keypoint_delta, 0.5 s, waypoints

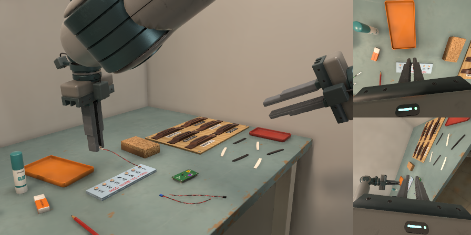R 214 176 686, -71 42 56, 48 88 -5, 20. L -197 276 723, 2 100 8, 41 -8 91, 8. Camera 1167, 0 28 96, 100 1 0

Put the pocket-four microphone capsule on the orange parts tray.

R500500500 L423545509460500494461495513
